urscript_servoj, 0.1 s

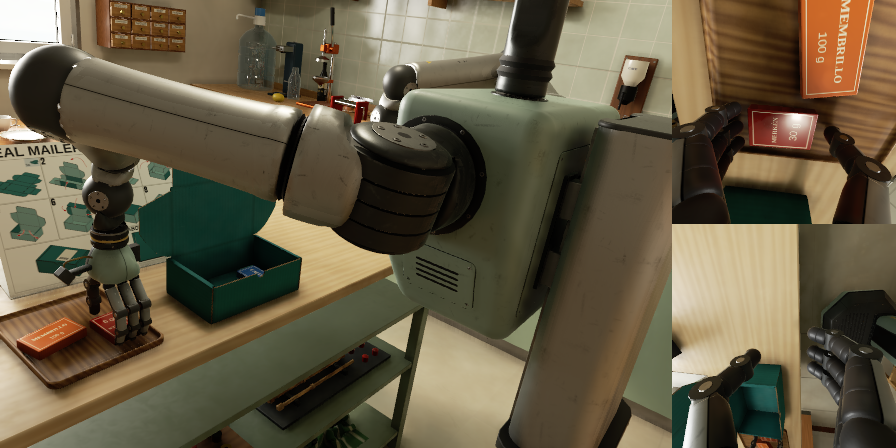R joints 123 55 -120 129 -74 5 -20, 454 -266 985, 15 0 -99, -99 -1 -15, 54, tips 0 -37 145, 23 35 147, 0 35 147, -23 35 147. L joints 101 35 -124 85 -63 11 -34, 584 265 851, -1 1 -100, 100 9 -1, 95, tips 0 57 145, 23 -56 147, 0 -55 147, -23 -55 147. Torso joints 725. Base. Camera -193 650 1380, 58 -74 -35, -75 -65 12
servoj([2.1435, 0.9630, -2.0865, 2.2509, -1.2995, 0.0817, -0.3415]) # right
rq_move(147) # right
set_thumb([0.000, -0.037, 0.145]) # right
set_index([0.023, 0.035, 0.147]) # right
set_middle([0.000, 0.035, 0.147]) # right
set_ring([-0.023, 0.035, 0.147]) # right
servoj([1.7703, 0.6042, -2.1724, 1.4918, -1.1034, 0.1998, -0.5958]) # left
rq_move(64) # left
set_thumb([0.000, 0.057, 0.145]) # left
set_index([0.023, -0.056, 0.147]) # left
set_middle([0.000, -0.055, 0.147]) # left
set_ring([-0.023, -0.055, 0.147]) # left
set_torso([0.725])
set_base([0.000, 0.000, 0.0000])

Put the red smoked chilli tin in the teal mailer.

servoj([2.1438, 0.9636, -2.0865, 2.2519, -1.2996, 0.0815, -0.3412]) # right
rq_move(145) # right
set_index([0.023, 0.036, 0.147]) # right
servoj([1.7585, 0.6039, -2.1731, 1.4890, -1.0932, 0.1895, -0.5961]) # left
rq_move(85) # left
set_thumb([0.000, 0.049, 0.145]) # left
set_index([0.023, -0.050, 0.147]) # left
set_middle([0.000, -0.050, 0.147]) # left
set_ring([-0.023, -0.050, 0.147]) # left
set_base([0.000, 0.000, 0.0003])
